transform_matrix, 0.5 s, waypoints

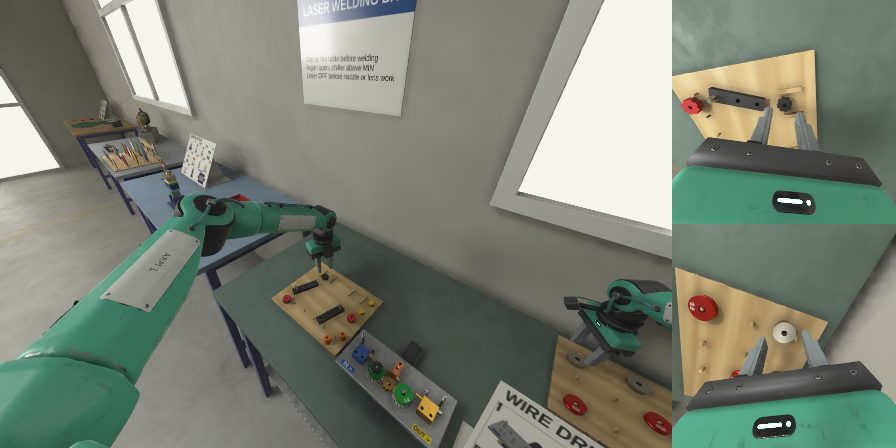R 651 -513 64, 0 1 -100, 100 5 0, 51. L 763 235 72, -1 -1 -100, 69 -73 0, 33. Base. Camera 144 22 689, 81 22 -55, 26 -96 0
right matrix: -0.045 0.999 -0.001 0.651 0.999 0.045 0.007 -0.513 0.007 0.000 -1.000 0.064; gripper: 0.051
left matrix: 0.725 0.688 -0.009 0.763 0.688 -0.725 -0.011 0.235 -0.014 0.001 -1.000 0.072; gripper: 0.033
base: 0.000 0.000 0.000

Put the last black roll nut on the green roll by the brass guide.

right matrix: -0.045 0.999 -0.001 0.650 0.999 0.045 0.007 -0.513 0.007 0.000 -1.000 0.065
left matrix: 0.719 0.695 -0.004 0.764 0.695 -0.719 -0.008 0.235 -0.008 0.003 -1.000 0.025
